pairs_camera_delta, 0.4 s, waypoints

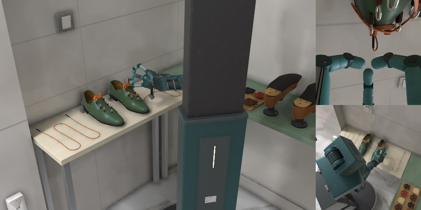R -127 -154 1857, -81 -27 51, -50 -12 -86, 13, tips 0 -15 136, 13 7 136, -12 7 137. Base. Camera 934, -1 -87 -49

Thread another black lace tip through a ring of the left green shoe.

position x=+35 y=-33 z=+40 rotation rx=-21.8 ry=+13.1 rz=+27.1 grip=+1 thumb thumb_x=+0 thumb_y=+1 thumb_z=+0 index index_x=+1 index_y=+0 index_z=+0 middle middle_x=+0 middle_y=+0 middle_z=+0 | base forward=+0 left=+0 turn_left=+0.0
